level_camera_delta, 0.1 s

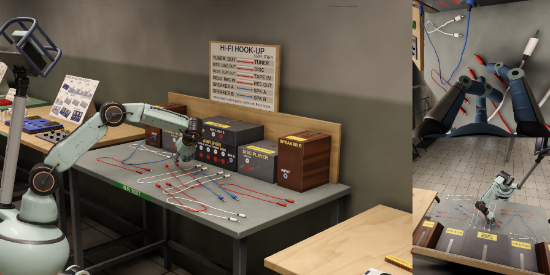R -120 696 2398, -27 71 65, 27 70 -66, 28, tips 0 29 102, 16 10 146, -17 10 146. Base. Camera 745, 0 24 97, 100 0 0

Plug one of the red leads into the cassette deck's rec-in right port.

R491515518501500499501t500500499i501500500m500500500
